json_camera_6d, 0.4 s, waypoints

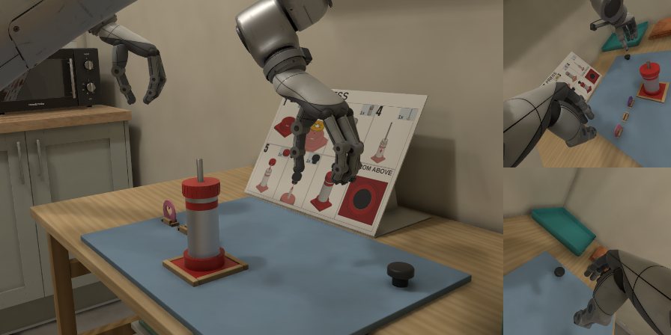R 107 0 767, 1 97 23, 68 16 -72, 71, tips 11 7 134, 24 95 136, 7 95 136, -11 95 132. L -222 -141 1022, 2 97 23, -100 4 -8, 14, tips 16 -35 134, 25 -66 135, 7 -66 135, -11 -66 131. Camera 365, -2 -97 -23
{"right": {"position": [0.107, 0.000, 0.767], "rotation": [0.735, -0.158, 0.659, 0.678, 0.161, -0.717], "gripper": 0.071, "thumb": [0.011, 0.007, 0.134], "index": [0.024, 0.095, 0.136], "middle": [0.007, 0.095, 0.136], "ring": [-0.011, 0.095, 0.132]}, "left": {"position": [-0.222, -0.141, 1.022], "rotation": [0.085, 0.223, -0.971, -0.996, 0.043, -0.077], "gripper": 0.014, "thumb": [0.016, -0.035, 0.134], "index": [0.025, -0.066, 0.135], "middle": [0.007, -0.066, 0.135], "ring": [-0.011, -0.066, 0.131]}}

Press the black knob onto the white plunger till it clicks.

{"right": {"position": [0.219, 0.113, 0.764], "rotation": [0.717, -0.169, 0.677, 0.697, 0.147, -0.702], "gripper": 0.072, "thumb": [0.012, 0.007, 0.134], "index": [0.024, 0.095, 0.136], "middle": [0.007, 0.095, 0.136], "ring": [-0.011, 0.095, 0.132]}, "left": {"position": [-0.222, -0.141, 1.022], "rotation": [0.085, 0.222, -0.971, -0.996, 0.042, -0.077], "gripper": 0.015, "thumb": [0.016, -0.035, 0.134], "index": [0.025, -0.066, 0.135], "middle": [0.007, -0.065, 0.135], "ring": [-0.011, -0.067, 0.131]}}
